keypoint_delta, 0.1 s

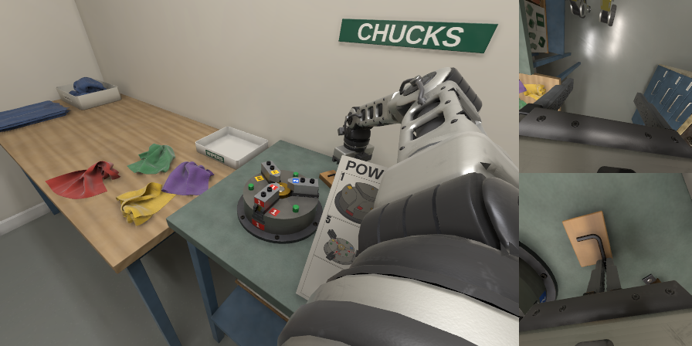R 281 464 611, 1 100 -2, 92 0 40, 6. L -366 51 -45, 0 100 0, -61 0 -80, 110. Base. Head -53 36. Camera 1358, 0 58 81, 100 0 0

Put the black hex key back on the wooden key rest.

R501500500504501502494501498 L500500500 B500500500 E500500
